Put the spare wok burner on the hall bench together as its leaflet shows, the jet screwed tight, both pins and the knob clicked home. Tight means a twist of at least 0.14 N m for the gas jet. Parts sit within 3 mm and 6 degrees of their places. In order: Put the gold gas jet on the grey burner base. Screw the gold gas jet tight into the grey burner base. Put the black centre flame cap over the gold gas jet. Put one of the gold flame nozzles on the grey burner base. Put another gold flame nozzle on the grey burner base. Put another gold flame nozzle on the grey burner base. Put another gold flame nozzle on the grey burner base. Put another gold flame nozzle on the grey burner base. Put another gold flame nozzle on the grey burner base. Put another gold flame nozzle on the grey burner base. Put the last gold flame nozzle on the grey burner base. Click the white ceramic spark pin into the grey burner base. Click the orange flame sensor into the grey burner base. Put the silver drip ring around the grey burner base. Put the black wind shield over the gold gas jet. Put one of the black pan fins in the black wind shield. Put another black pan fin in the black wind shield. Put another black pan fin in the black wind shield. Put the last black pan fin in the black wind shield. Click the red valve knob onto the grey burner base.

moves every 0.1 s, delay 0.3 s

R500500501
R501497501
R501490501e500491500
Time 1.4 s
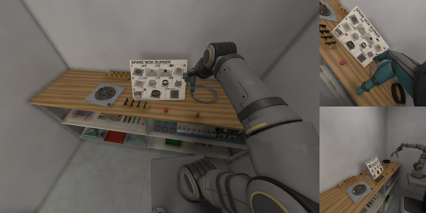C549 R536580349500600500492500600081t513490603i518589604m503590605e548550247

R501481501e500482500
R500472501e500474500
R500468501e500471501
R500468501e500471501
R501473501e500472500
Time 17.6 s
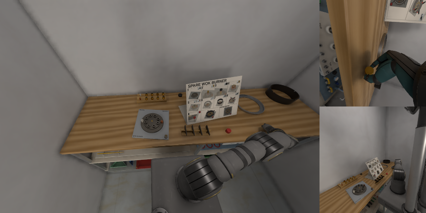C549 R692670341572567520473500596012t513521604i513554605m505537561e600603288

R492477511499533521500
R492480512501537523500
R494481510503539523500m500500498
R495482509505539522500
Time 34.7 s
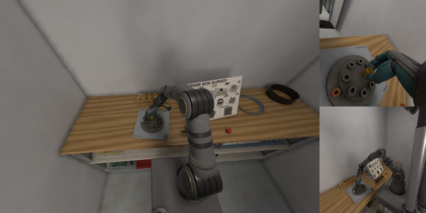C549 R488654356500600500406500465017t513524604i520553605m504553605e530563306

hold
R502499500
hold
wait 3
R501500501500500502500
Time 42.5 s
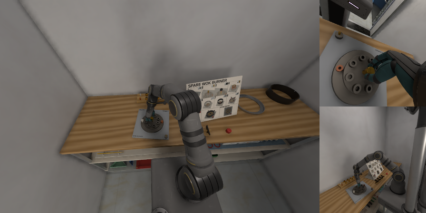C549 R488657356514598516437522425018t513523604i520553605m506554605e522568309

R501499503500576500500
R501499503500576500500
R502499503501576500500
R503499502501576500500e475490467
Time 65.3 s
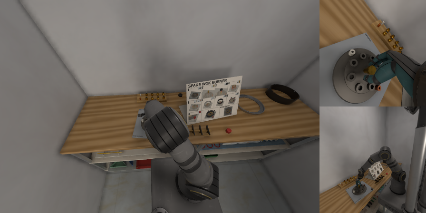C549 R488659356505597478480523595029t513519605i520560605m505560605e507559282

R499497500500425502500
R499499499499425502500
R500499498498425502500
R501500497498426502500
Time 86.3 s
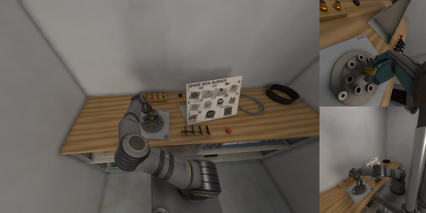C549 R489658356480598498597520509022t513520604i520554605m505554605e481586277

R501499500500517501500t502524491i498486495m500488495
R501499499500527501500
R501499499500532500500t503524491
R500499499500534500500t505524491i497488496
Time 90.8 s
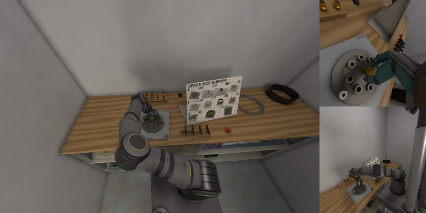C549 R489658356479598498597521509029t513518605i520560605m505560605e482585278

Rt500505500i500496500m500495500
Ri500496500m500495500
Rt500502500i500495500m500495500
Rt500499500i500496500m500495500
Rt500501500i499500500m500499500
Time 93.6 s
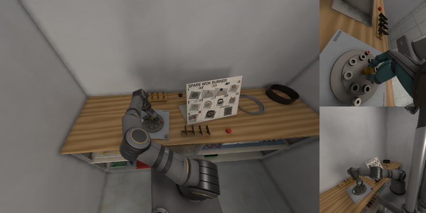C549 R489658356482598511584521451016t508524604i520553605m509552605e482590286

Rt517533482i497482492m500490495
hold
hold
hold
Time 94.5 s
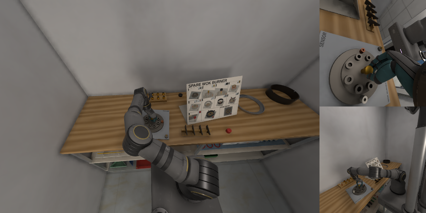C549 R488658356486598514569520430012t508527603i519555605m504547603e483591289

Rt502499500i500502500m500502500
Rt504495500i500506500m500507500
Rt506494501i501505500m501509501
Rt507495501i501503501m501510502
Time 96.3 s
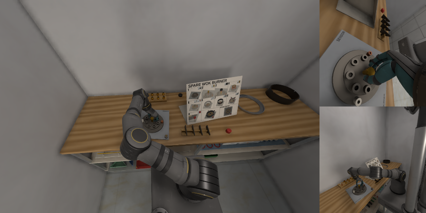C549 R489658357480598508589522461030t513518604i520560605m506560605e482590286

R501499500
hold
hold
hold
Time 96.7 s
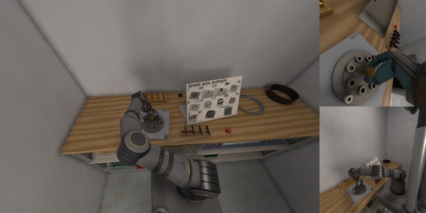C549 R489658357479598502597521489030t513518604i520560605m506560605e482587281

Rt500504500i500496500m500495500
hold
Rt500504500i500496500m500495500
Rt500504500i500496500m500499500
Rt500499500i500496500
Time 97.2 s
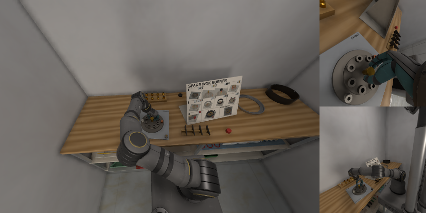C549 R489658357479598502597521490028t513519604i520559605m506559605e482587281

Rt500501500i501500500m500498499
Rt501510498i500496499m500493498
Rt502519494i499493497m499490496
R501500500500507500500t501519494i498492497m499490496
R501500500500519500500t501519494i498491497m499489496
R502500499500531500500t502520493m500488496e500511514
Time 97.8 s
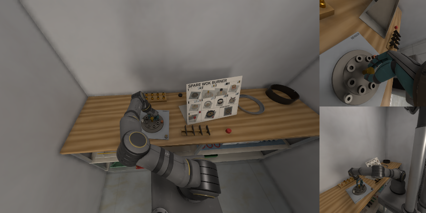C549 R489658357479598502597521490020t513523604i520554605m506556605e482587281

R502500499500538500500t503522492i499490497m500487495
R501500498500541500500t505525490i499490497m499486494
R501500498500542500500t507526490m499485494
R501500498500535500500t509526490
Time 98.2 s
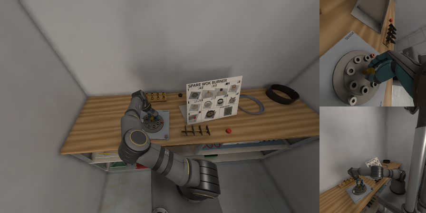C549 R489658357480598506593521470018t510524604i520552604m506556605e482588283

R501499498499523500500t511526490
hold
Rt514526489
R500500499500501501500
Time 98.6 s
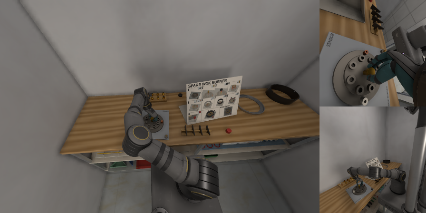C549 R489658357485598514572521434016t506524604i521550604m507556605e483591288

Rt515526489i497492497m497484493
hold
R501500499500502501500t515526489
R501500499500510501500t515526489i497490496m500486494
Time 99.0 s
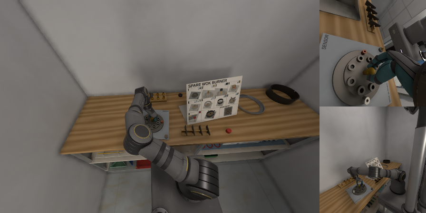C549 R489658357486598515568520430016t506524604i521550604m507556605e483592290

R501500499500518501500
R501500499500517500500
Rt516527488
hold
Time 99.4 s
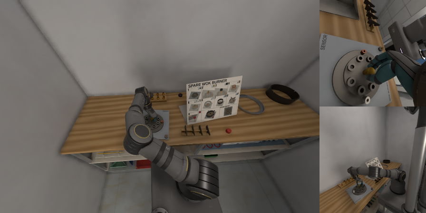C549 R489658357486598515565521427017t508524604i521551604m505555605e483592290

R501500500500502501500
R500499500t504524490
Rt492510496i499492497m499488495
Rt492502500i499494498m499491496
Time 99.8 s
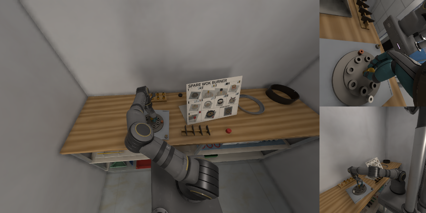C549 R489658356489598517556520419009t523531602i519550604m506554604e484592292

R499498503t491491505i500501500m500498499
R499497503t491478508i501510502m501507501
R499495503t490473507i501512501m501510501
R499495503t488469507i501510501m500510501
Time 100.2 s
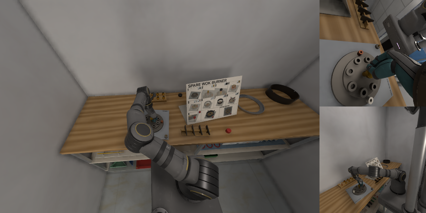C549 R490658356488598517555520419000t524544597i519549604m505551604e484592292

R497495502t486471503m500505500
Rt490483500
R501496500t499499500
R500498500500491500500t503506500e497502495
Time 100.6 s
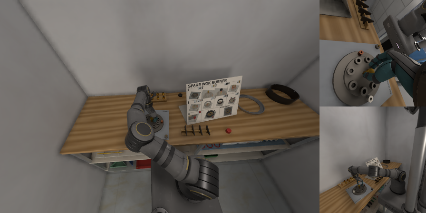C549 R490657357488598517555521419030t515519604i520560605m505562605e484591292

R499500499500476500500
R499502500500462500500
R500503500500454500500t501502500
R501504501500450500500
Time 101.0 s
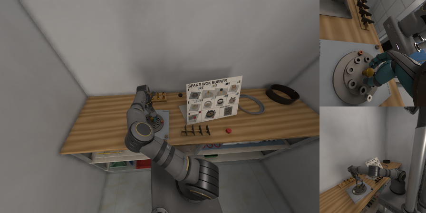C549 R489656357487598517558521422036t511514604i520561605m506562605e484591292

R501504502500449500500e494493475
R501503501500458500500
R501502501500473500500
hold
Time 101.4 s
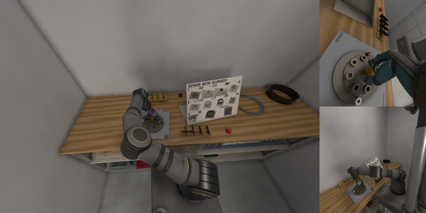C549 R489657357480598508589521459033t512516604i520561605m506562605e482589286

hold
hold
hold
Rt500502500i500498500m500498500
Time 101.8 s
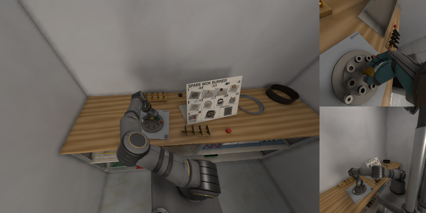C549 R489658357479598502597521488033t513517604i520561605m506562605e481588281

Rt500504500i500496500m500496500
Rt500504500i500496500m500496500
Rt500504500i500496500m500496500
Rt500504500i500496500m500496500
Rt500504500i500496500m500496500
Rt500499500i500496500m500498500
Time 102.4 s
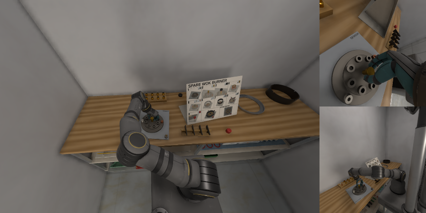C549 R489658357479598502597521488026t513520604i520558605m506558605e481588281

Rt500501500i500499500m500499500
Rt501511497i499496498m500496498
Rt502521493i499492497m499491496
R500499500500502500500t503527490i498488496m499488495
R501499500500513500500
R501499499500525500500i498488496m500488495
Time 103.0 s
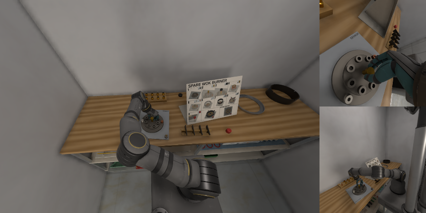C549 R489658357479598502597521488020t513523604i520554605m506555605e481588280

R501499499500534500500
R501499498500539500500
R501499498500540500500m499487495
R501499497500539501500
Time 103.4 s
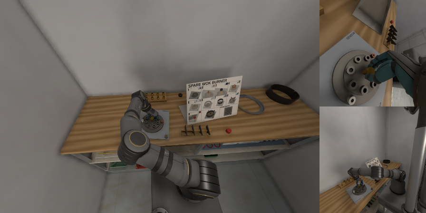C549 R489658357480598506594521473018t511524604i520553605m505555605e481589282

R500499498500528501500t511525491
hold
R500499499t513525490
hold
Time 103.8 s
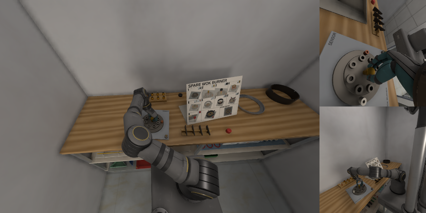C549 R489658357484598514574521437017t506524604i521551604m506555605e483591288

Rt514525490
hold
Rt508513497i498495499m499493498
Rt499500500i499500500m501500500
Rt500499500i500501500m500501500
Rt500499500i500501500m500502500
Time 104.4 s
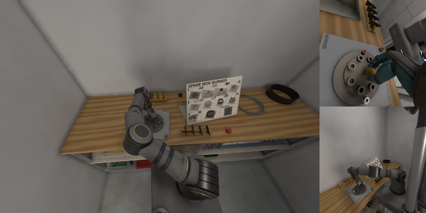C549 R489658357486598515569521430017t506524604i521551604m506555605e483591289

Rt500499500i500501500m500502500
Rt500498500i500502500m500503500
Rt503495500i500505500m500504500
Rt505496500i499506500m500502500
Rt505498500
Rt504500500i499502500
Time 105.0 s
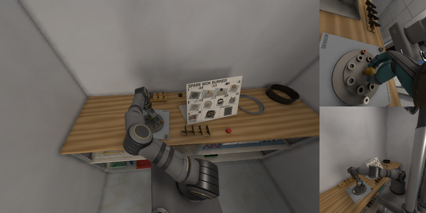C549 R489658357485598515568521430023t506521604i521555605m506558605e483591290

hold
hold
R501493500
R501481500e500496498
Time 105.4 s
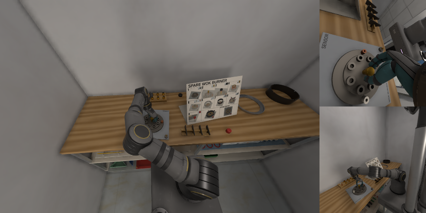C549 R489658357485598515569521430030t512518604i520560605m506561605e483591290

R501470500
R501463500
R502467500
R502478500
R502490500499501500500
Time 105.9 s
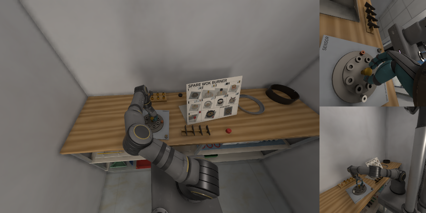C549 R489653357485598515569521430030t512518604i520560605m506561605e483590289

hold
hold
R501499501500500500500
B500501500
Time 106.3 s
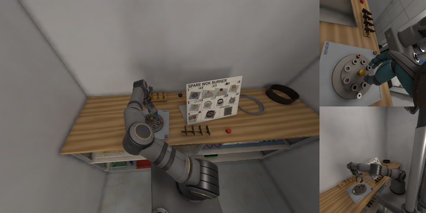C549 R489645356485598515568521430030t512518604i520560605m506561605e485586288

B500508500
R500500500 B500522500
B501537500
B501549500
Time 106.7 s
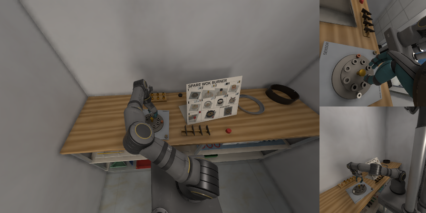C549 R489645357485598515568521430030t512518604i520560605m506561605e485587289

B501557500
B500559500
B500555500
B501547500
